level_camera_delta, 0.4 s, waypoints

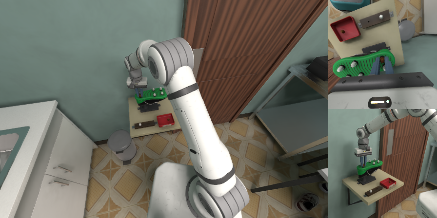R -151 587 571, 1 100 -1, -100 1 -1, 13. Camera 749, 0 79 61, 100 0 0

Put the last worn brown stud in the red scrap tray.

R506480483500500500494
